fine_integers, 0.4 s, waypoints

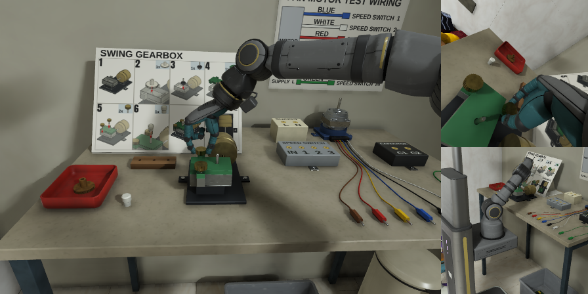R 466 321 938, 0 -1 -100, 16 99 -1, 10, tips 11 22 104, 14 53 105, 6 37 56. Base. Camera -33 319 1179, 90 -8 -42, -7 -100 4
46564,32053,93798,-2555,-31304,157,987,1076,2247,10430,1393,5314,10518,566,3675,5620,0,0,0

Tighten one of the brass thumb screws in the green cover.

46526,31914,93700,-17883,-25795,144,0,1608,3966,9922,1575,3767,9940,566,3677,5394,31,-1,-8
